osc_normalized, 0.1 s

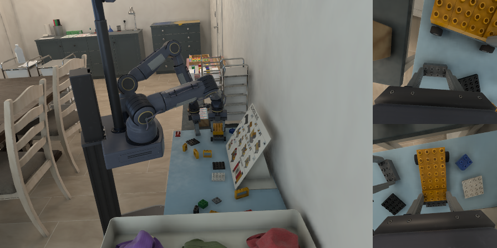R 554 90 67, 3 7 -100, 92 -40 0, 57. L 460 210 32, 7 -1 -100, -19 -98 0, 57. Base. Camera -108 -1428 883, 26 87 -42, 94 -32 -7

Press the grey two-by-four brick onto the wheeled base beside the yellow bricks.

[0.000, -0.001, -0.011, 0.000, 0.000, 0.000, 0.17, 0.000, 0.000, 0.000, 0.000, 0.000, 0.000, 0.17, 0.000, 0.000, 0.000]
